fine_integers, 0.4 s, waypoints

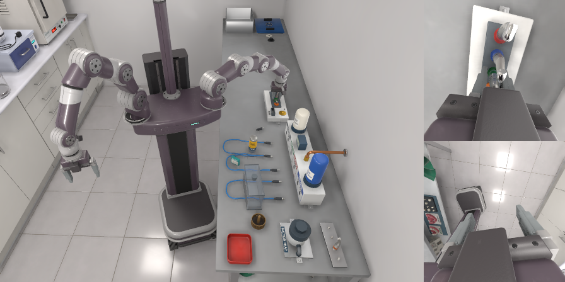R 317 -436 281, 0 0 -100, 0 -100 0, 94. L -209 699 72, -20 7 -98, 31 95 0, 31. Base. Camera 1149 -119 1197, -68 19 -71, 27 96 -1
31683,-43614,28117,31414,2,-10,9400,-20861,69857,7215,-4578,-28949,-544,3086,0,0,0

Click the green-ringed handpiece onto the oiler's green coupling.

31681,-43608,28118,31414,1,-6,9400,-20940,70191,10602,-4580,-28946,-546,3086,2,-1,2
